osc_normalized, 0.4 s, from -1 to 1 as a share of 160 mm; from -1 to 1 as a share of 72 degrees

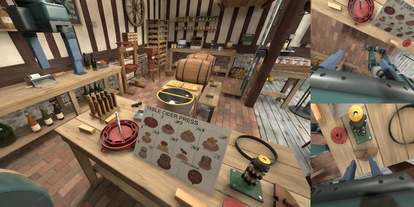R 466 -390 202, 6 22 -97, 95 -30 -1, 37. L 333 363 536, 0 0 -100, 0 -100 0, 110. Base. Head 19 31. Camera 114 29 614, 81 28 -52, 32 -95 0

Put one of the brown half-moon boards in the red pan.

[0.046, -0.076, -0.527, 0.026, -0.011, -0.037, 0.32, 0.000, 0.000, 0.000, 0.000, 0.000, 0.000, -1.00, 0.000, 0.000, 0.000, 0.000, 0.000]
